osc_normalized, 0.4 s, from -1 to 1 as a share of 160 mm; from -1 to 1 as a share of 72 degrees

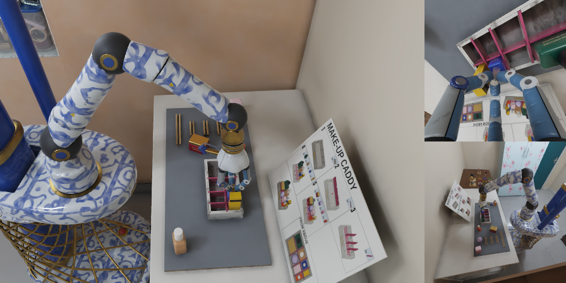R 549 32 99, 8 -14 -99, 67 74 -5, 9, tips 0 -13 147, 10 6 146, -12 7 147. Base. Camera 592 -624 1049, -11 65 -76, 98 18 2

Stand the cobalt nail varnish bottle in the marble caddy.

[0.001, 0.000, -0.050, 0.000, 0.000, 0.000, 1.00, 0.000, 0.000, 0.000, 0.000, 0.000, 0.000, 0.000, 0.000, 0.000, 0.000, 0.000, 0.000]
